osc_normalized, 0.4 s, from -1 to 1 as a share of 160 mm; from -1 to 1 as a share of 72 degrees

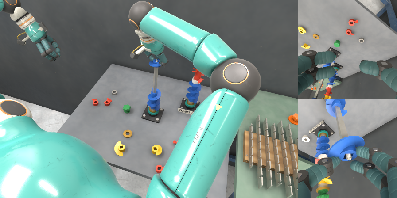R 566 45 322, 47 2 -88, 26 95 16, 17, tips 0 -18 146, 12 20 146, -12 12 144. L 404 419 279, 22 -45 -87, 71 69 -18, 32, tips 0 25 130, 12 -24 131, -12 -24 130. Base. Camera 16 -261 763, 59 36 -72, 55 -84 3

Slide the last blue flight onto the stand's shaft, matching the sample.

[-0.002, 0.003, -0.457, 0.000, 0.000, 0.000, 0.96, 0.000, 0.000, 0.000, 0.000, 0.000, 0.000, 0.000, 0.000, 0.000, 0.000, 0.000, 0.000, 0.000, 0.000, 0.000, 0.48, 0.000, 0.000, 0.000, 0.000, 0.000, 0.000, 0.000, 0.000, 0.000, 0.000, 0.000, 0.000]
